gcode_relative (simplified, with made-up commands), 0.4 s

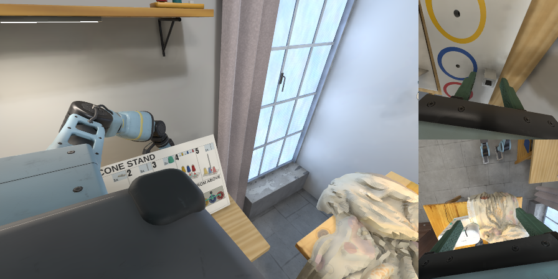R 401 -159 498, 0 0 -100, 0 100 0, 110. L 355 721 49, 24 -3 -97, 12 99 0, 50. Base. Head 53 34. Camera 97 70 637, 50 66 -56, 80 -61 0

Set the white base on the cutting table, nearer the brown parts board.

T2 G91 G1 X0.1 Y0.3 Z-7.8
